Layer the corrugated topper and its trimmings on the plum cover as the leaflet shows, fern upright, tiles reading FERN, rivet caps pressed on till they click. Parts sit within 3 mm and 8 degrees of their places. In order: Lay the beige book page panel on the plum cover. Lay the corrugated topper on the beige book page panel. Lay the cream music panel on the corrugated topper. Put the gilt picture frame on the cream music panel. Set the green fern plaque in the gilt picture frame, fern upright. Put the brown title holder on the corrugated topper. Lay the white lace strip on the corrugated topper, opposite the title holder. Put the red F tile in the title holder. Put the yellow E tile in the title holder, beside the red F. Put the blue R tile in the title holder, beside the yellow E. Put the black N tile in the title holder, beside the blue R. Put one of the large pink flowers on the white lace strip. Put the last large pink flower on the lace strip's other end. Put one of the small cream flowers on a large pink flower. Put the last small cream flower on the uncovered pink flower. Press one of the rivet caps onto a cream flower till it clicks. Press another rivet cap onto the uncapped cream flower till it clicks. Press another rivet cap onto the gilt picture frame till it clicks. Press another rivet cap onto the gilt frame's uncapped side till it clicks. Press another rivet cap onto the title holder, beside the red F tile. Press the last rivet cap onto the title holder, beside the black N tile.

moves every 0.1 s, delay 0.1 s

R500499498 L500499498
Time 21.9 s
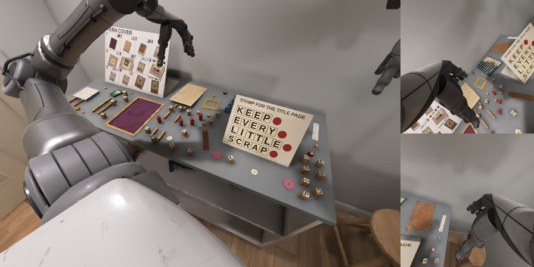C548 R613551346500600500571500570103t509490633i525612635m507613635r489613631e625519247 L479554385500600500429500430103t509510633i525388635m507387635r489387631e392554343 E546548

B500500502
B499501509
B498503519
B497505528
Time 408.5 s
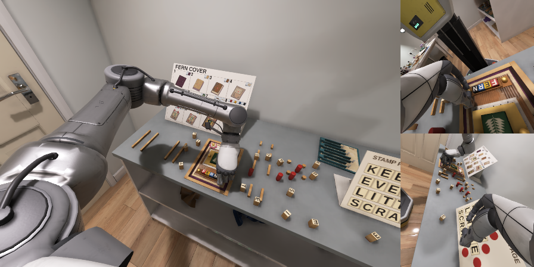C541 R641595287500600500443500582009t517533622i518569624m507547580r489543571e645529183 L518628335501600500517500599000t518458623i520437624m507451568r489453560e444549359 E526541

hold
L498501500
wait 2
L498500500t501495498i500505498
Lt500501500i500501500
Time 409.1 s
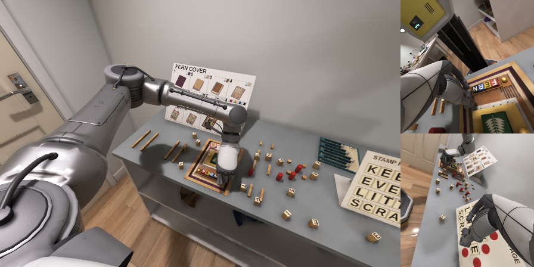C541 R641594286500600500443500582009t517533622i518569624m507547580r489543571e645529183 L518627335501600500517500599000t518458623i519437624m507451568r489453560e444549359 E526541

L498499500i500499500
L499498499t500501500
L499496499t500501500i500498500
L499495499t500502500
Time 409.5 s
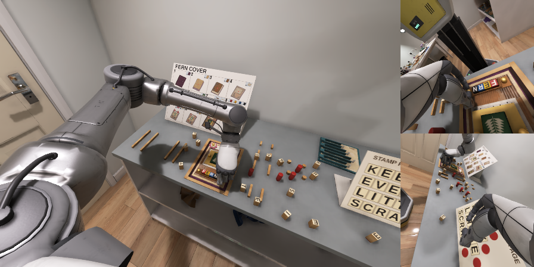C541 R641594286500600500443500582009t517533622i518569624m507547580r489543571e645529182 L518627335501600500517500599000t518458623i519436624m507451568r489453560e444549359 E526541

L499491500t499507500i499495500m500501505r500502504
L498487500t499508500i499494500m500502508r500503507
L492483504m500502508r500502508e493488499
L483480509i500499500m499500506r500501506e484485498
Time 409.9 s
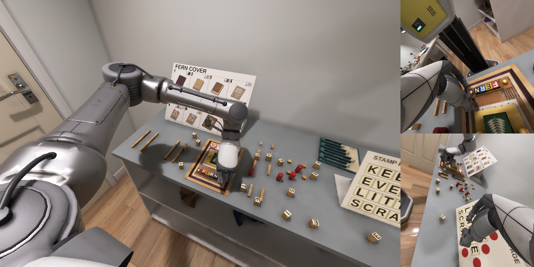C541 R641594286500600500443500582009t517533622i518569624m507547580r489543571e645529182 L518623335501600499517500599007t517465623i518431624m507453575r489456565e442545359 E526541

L468479518499496500500t500501499m499500504r500500504e470485496
L456479526500492500500e456484492
L448479531500488500500r500500502e447483487
L446479533500486501500e449484484
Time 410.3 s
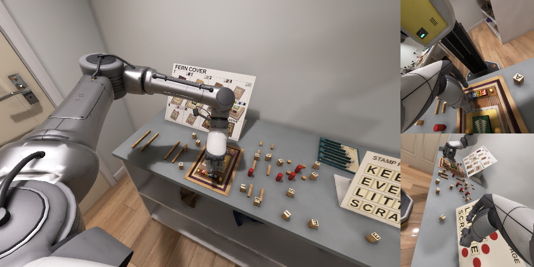C541 R641595286500600500443500582009t517533622i518569624m507547580r489543571e645529182 L506616342502600500511500599009t517467622i518430624m506453579r489456570e430540357 E526541

L445479533500484501500e451485481
L445480533500484501500e455487479
L445479533500484501500e460486478
L445479533500484502500m500500501
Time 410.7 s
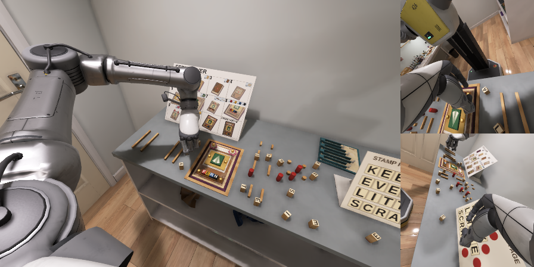C541 R641595286500600500443500582009t517533622i518569624m507547580r489543571e645529182 L484607356502600500489500599009t517467622i518430624m506453580r489456572e408533348 E526541

L446479533500486502500
L447481532500488501500
L455483527500493501500
L465486521500497501500
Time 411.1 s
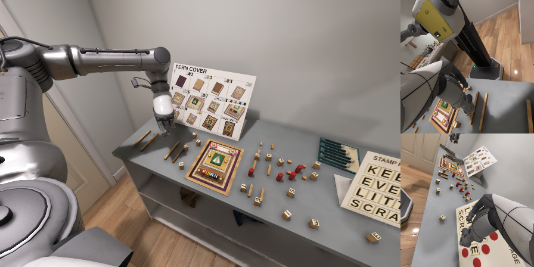C541 R641595286500600500443500582009t517533622i518569624m507547580r489543571e645529182 L461598370501600500469500595009t517467622i518430624m506453580r489456572e395529339 E526541

L480492512
L493498504
hold
hold
